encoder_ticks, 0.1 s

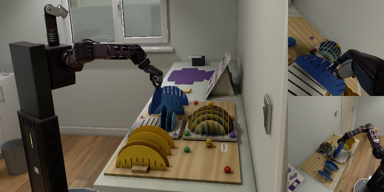R joints 58 124 -65 119 67 -62 67, 266 -555 236, -2 -5 -100, 55 -84 3, 0, tips 17 34 103, 16 46 105, 5 33 54, -8 32 49, -18 32 46. Torso joints 691. Base. Camera -858 -1655 683, 65 70 -30, 72 -70 -6
2705,3454,1312,3402,2812,1337,2807,0,17,34,103,16,46,105,5,33,54,-8,32,49,-18,32,46,691,0,0,2048

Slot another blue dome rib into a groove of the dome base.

2705,3453,1311,3402,2811,1337,2807,0,17,41,101,16,39,103,5,33,54,-8,32,49,-18,32,46,692,0,0,2048
